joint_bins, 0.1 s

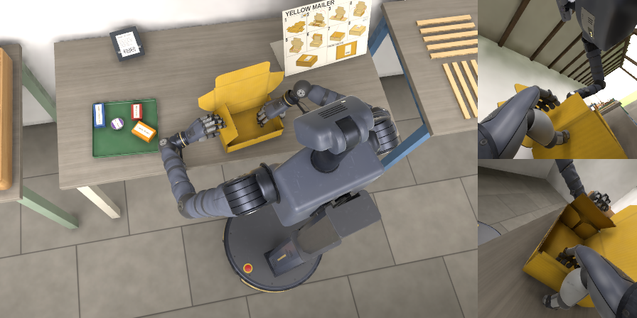R joints 21 38 -45 103 69 -63 -49, 411 -101 16, 1 3 -100, 7 100 3, 73, tips 15 3 124, 21 91 125, 4 91 125, -13 91 122, -27 92 108. L joints 16 26 -20 62 138 -96 -107, 427 135 105, -7 -95 -32, 3 32 -95, 54, tips 15 -13 124, 21 -81 125, 4 -82 125, -12 -83 122, -28 -85 109. Torso joints 742. Base. Camera -159 426 1534, 29 -20 -94, -42 -90 6

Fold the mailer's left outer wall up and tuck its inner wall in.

128 128 128 128 128 128 128 196 128 128 128 128 128 128 128 128 128 128 128 128 128 128 128 127 130 128 133 125 132 130 155 128 129 128 128 128 128 128 128 128 128 128 128 128 128 128 128 128 128 128
